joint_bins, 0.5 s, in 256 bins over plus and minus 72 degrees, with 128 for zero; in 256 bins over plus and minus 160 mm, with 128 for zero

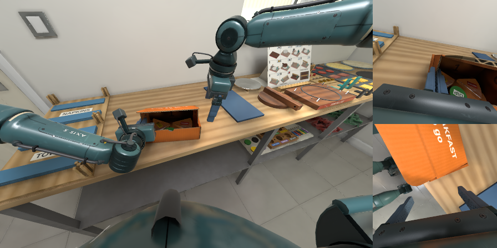R joints 127 35 -116 102 115 -74 -22, 464 -128 172, 13 9 -99, 98 -16 11, 110. L joints 101 33 -125 131 6 -89 120, 497 120 97, 96 0 -28, 0 -100 2, 2. Torso joints 303. Base. Camera 112 -9 417, 74 -8 -67, -11 -99 0

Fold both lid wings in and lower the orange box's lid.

119 90 133 101 138 121 127 255 128 128 128 128 128 128 128 9 129 128 128 128
